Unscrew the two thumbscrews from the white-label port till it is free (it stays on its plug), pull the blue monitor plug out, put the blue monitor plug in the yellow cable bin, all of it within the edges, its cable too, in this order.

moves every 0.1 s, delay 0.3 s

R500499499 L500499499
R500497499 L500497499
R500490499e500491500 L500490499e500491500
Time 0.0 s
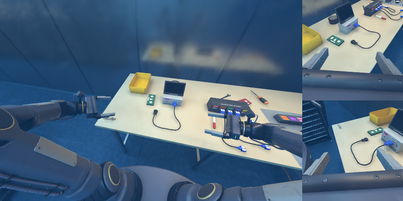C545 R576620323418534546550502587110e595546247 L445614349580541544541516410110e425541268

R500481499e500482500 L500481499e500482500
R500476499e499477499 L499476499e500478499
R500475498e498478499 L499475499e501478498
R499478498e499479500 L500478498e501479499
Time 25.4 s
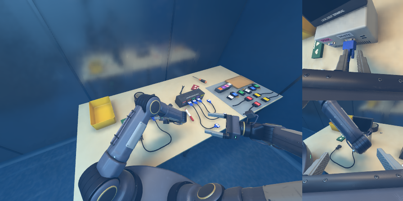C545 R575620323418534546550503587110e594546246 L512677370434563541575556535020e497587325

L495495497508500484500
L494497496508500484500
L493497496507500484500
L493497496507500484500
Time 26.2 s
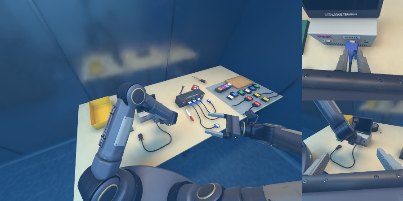C545 R575620323418534546550503587110e595546246 L509673369467576556591508542020e480569322

L493502497507500484500
L493503497507500484500
L494502497507500485500
L495502497506500486500e476508513
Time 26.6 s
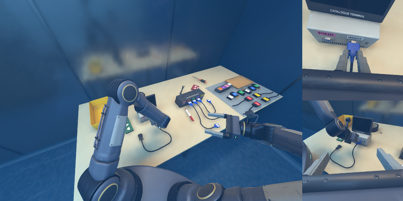C545 R575620323418534546550503587110e595546247 L507674368485575564589483541020e473564321

L495503496505501488500e455525527
L495503497506501487500e435544536
L494501499507500485500e428558533
L494499499507499486500e439556522
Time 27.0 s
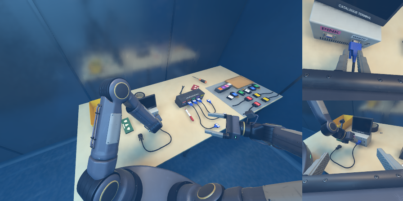C545 R575620323418534546550503587110e595546247 L505675366501571571584461538020e461569327

L495499499506500489500e457544511
L497499499504500493500e473530505
L499499499502500497500
hold
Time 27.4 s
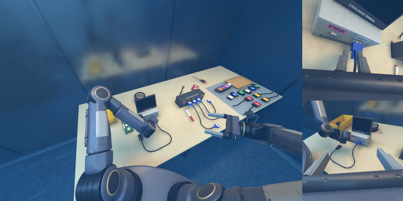C545 R575620323418534546550503587110e595546246 L503676366514563577574442534020e436590337

hold
hold
hold
L500502500500500500496e499507501
L502503500501500499500e496513503
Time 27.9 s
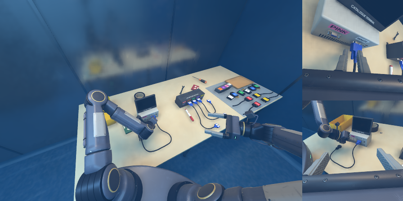C545 R575620323418534546550503587110e595546247 L503676366515561578573440533020e433593337

L503505501501500498500e496517504
L504506502501500498500e497518504
L504506501e495518504
L503504500501500499500e496515503
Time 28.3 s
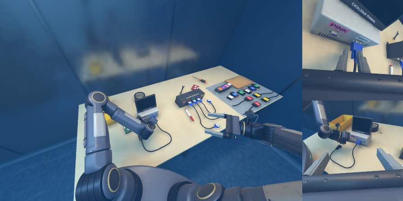C545 R575620323418534546550503587110e595546246 L504677366516560578572439533016e432598339

L500501500501500499500e497508501
hold
hold
L500499500500500500484
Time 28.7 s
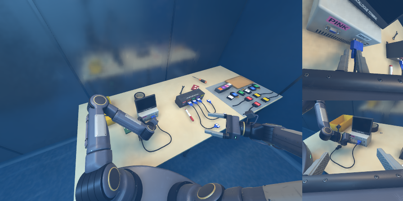C545 R575620323418534546550503587110e595546247 L505679367517559579571437532016e431604340

hold
hold
hold
L499500499
hold
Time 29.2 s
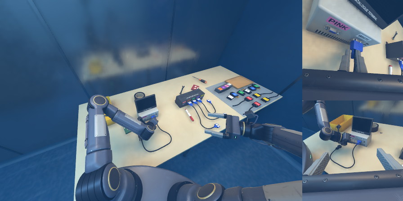C545 R575620323418534546550503587110e595546247 L505679367517559579571437532006e431604340

L499500498500500499500
L500500498503500493500e484522499
L500501498506500486500e469545495
Re500501500 L499501498507501483500e463556489
L499501498507500482500e464561482
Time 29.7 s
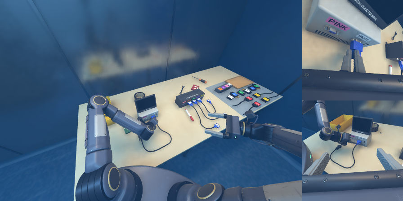C545 R575620323418534546550503587110e595546247 L505679367518558579570435531006e428608339

L500501498507500482500e467563476
L500501498508500483500e471562471
L500500498508500483500e474563464
L500500498507500484510e480556462
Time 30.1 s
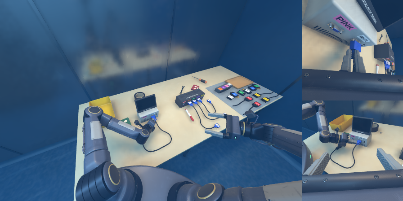C545 R575620323418534546550503587110e595546246 L505679367531543585551417523006e413632333

L499500498504500490500
L500500498501500496500
hold
L499499499
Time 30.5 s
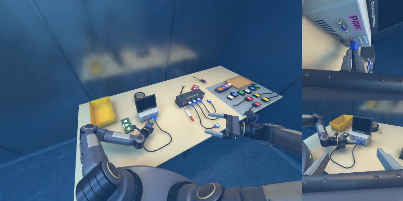C545 R576620323418534546550503587110e595546247 L505679367540524589529405513006e405654319

hold
L499499499500500501526
L498497498499500503500e499499500
L496496498497500507500e499497501
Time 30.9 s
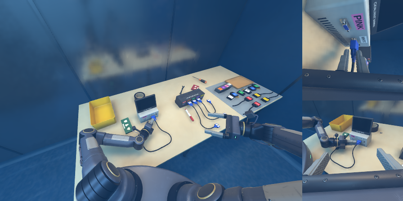C545 R575620323418534546550503587110e595546247 L505679367540524589528405513016e405654319

L495495498495500512500e501496503
L496494498493499515500e506497507
L499496498493499516500e513491515
L502498500493499517500e518483523
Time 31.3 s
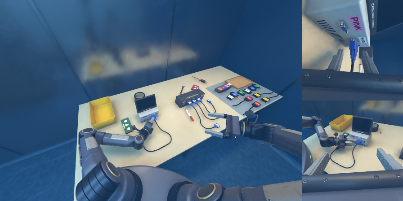C545 R575620323418534546550503587110e595546247 L504678367538529588536408516042e404653320

L503497501493499518500
L503497501492499518500
L502497501492499517500
L502497501493499517500
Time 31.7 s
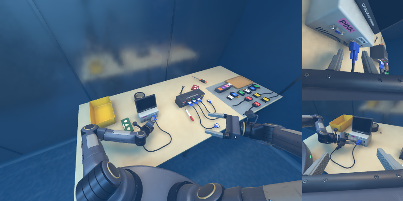C545 R575620323418534546550503587110e595546247 L504677367527547584557422525042e412646328

L502498500493499517500e527476519
L503498500493499517500
L503499501494499517500e529477515
L503500502494499517500
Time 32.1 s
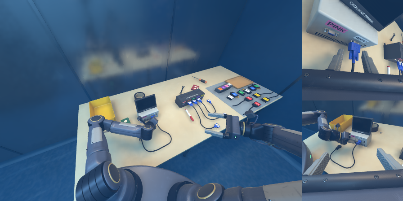C545 R575620323418534546550503587110e595546247 L505676367512561578574442533042e423637337

L503500502493499518500
L503501501493500517500e530483508
L504502501494500517500e533472508
Re500502500 L503504500495499516500e534468506
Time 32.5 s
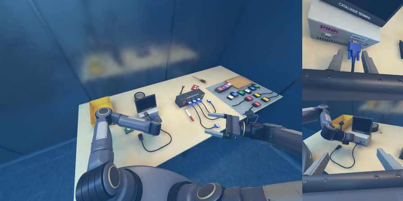C545 R575620323418534546550503587110e595546246 L507676368494569572586467539042e435628342

L502504500496499514500e529477503
Re500500500 L500502500497500510500e519487501
L499501500498500505500
hold
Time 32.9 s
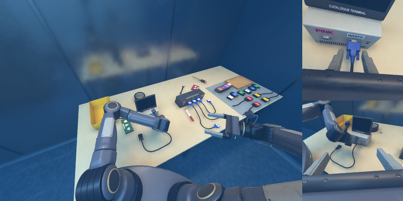C545 R575620323418534546550503587110e594547246 L508677369476571566591493541042e449617344

hold
hold
L507499503
L514499506500501500500
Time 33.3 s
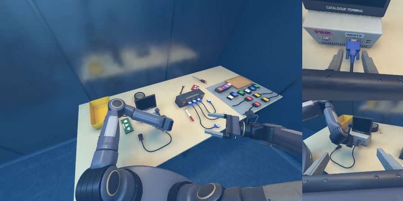C545 R575620323418534546550503587110e595546246 L508679369470571564591500541042e451616344

L511503505
L509506503
L508511503
L508515503
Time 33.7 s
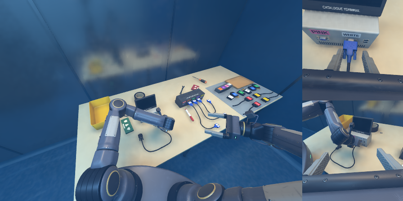C545 R576620323418534546550502587110e595546247 L511679370469571564591502542046e455616345

L508515502501502496506
L507513502
L501510499
L493506496
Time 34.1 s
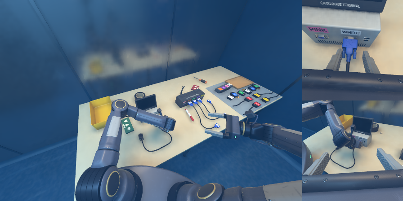C545 R576620324418534546550502587110e596546247 L511682371468570564590503543046e457619345

L486503493
L481499491
L487495493
L491492495
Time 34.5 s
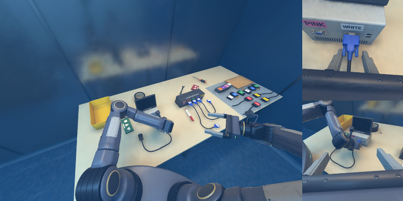C545 R575620323418534546550503587110e595546246 L508686369471571565591500541042e451619344

L492487495
L491484495e498483499
L491484495500499501506e499480499
L492486496e500484499
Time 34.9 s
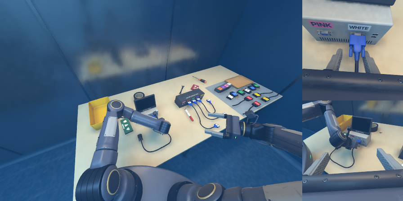C545 R575620323418534546550503587110e594546245 L505684367473571565592499540046e448617344

L499490499e506492500
L506495502e515496500
L511497506e515501501
L513500508e513503501
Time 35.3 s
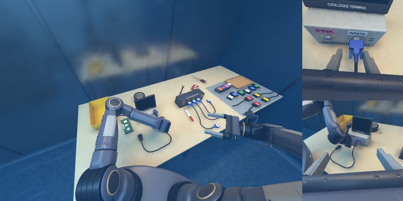C545 R575620323418534546550503587110e594546246 L506679367474571565592498539046e449612343

L508504505
L505507502
L504511502
L505513502
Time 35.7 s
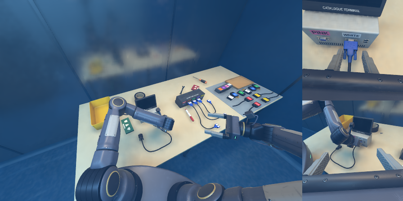C545 R575621323418534546550503587110e596547247 L511679370470571564591501541045e455613345

L505513502
L504512501501501498506
L499509498
L493504496
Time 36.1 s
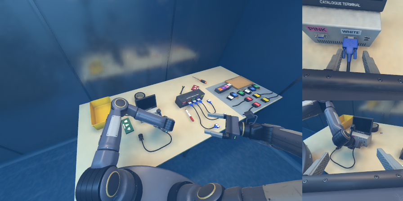C545 R576621323418534546550503587110e596547247 L511683370469571564591502542046e457615345

L488501494
L484499493
L489496495
L493492496
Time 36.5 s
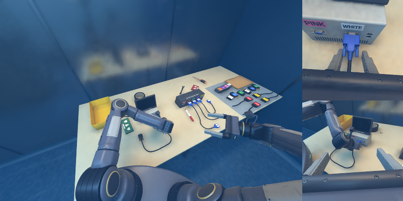C545 R575621323418534546550503587110e595547247 L508686369471571565591500541042e453616344

L493487496
L493485496500499500500
L494485496500499500507
L494486496
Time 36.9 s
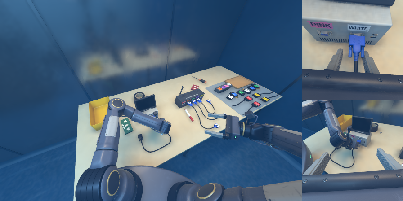C545 R575621323418534546550503587110e594546246 L506685368472571565592500540045e450614344

L499491499
L504495502
L505498502
hold
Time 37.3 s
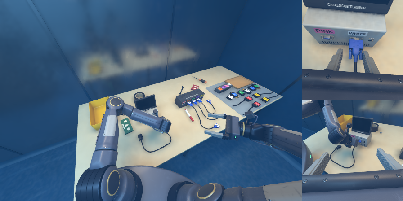C545 R575621323418534546550503587110e594546246 L506680368473571565592499539045e450611344

hold
hold
L499499499
hold
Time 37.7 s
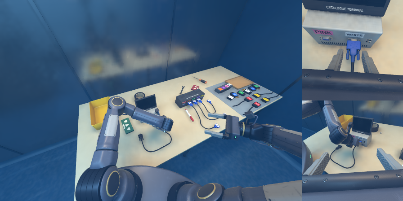C545 R575621323418534546550503587110e595547247 L509679369472571565591500541042e453611344

hold
L505499503
L510500506
L508503504
L505506502
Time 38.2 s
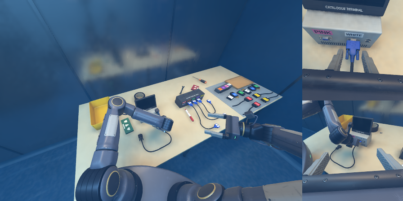C545 R575621323418534546550503587110e595547247 L509679369472571565591500541042e454611344

L505510502
L505514502e500513501
L505514502501501498507e500513501
L504513501
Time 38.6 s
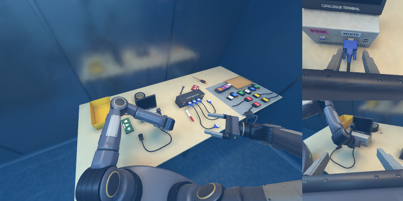C545 R576621323418534546550503587110e596547247 L511681370469571564591502542045e456613345

L499508499
L493504496
L488500494
L485498493
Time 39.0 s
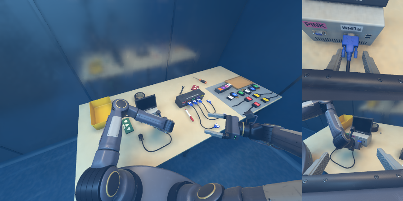C545 R576621323418534546550503587110e596547247 L510686370470570564591500541043e456617345

L490496495
L493493497
L493488497
L494485497
